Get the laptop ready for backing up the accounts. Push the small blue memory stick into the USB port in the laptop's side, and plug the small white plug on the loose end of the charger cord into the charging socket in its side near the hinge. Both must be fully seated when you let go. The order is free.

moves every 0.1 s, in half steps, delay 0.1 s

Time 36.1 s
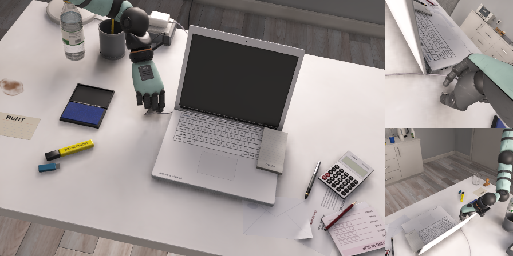C548 R496717470505600497537495407007t515531625i522562625m505543574r489540566l473537560e419628487

R484502491
R482500490
R482500487
R483500489
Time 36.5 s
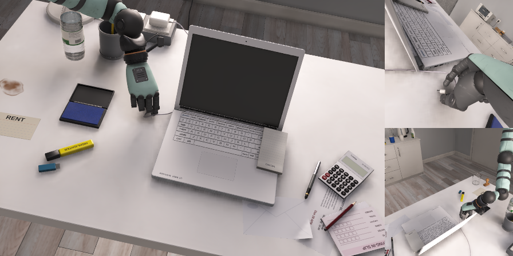C548 R493717468505600497537495407007t515531625i522562625m505543574r489540566l473537560e414631485

R483500489
R485498490
R485494490
R491480495
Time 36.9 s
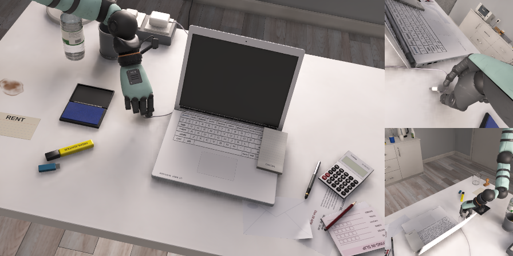C548 R489717465505600497537495407007t515531625i522562625m505543574r489540566l473537560e410633483

R497470500
R502472504497492497500
R500482503494482495500
R493490502490474494500
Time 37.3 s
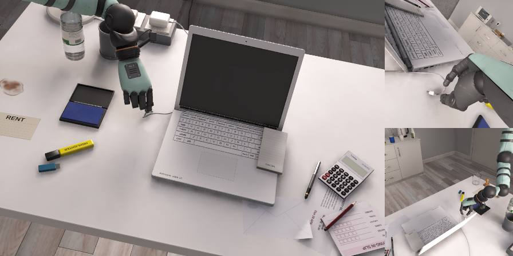C548 R489711466507600496541493409007t515531625i522562625m505543574r489540566l473537560e406634482

R495492503488470492500
R495494503488468490500
R496496502488466490500
R493498502487466491500
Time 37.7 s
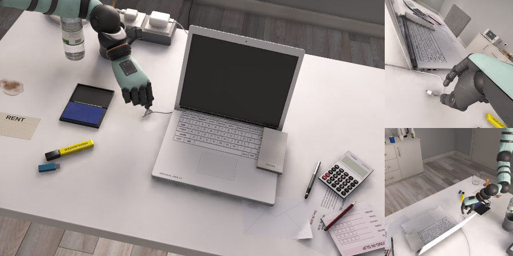C548 R488710466515598489560482422007t515531625i522562625m505543574r489540566l473537560e396637477

R493496502487466491500
R493496502489466491500
R494496500489466491500
R494496500488468490500
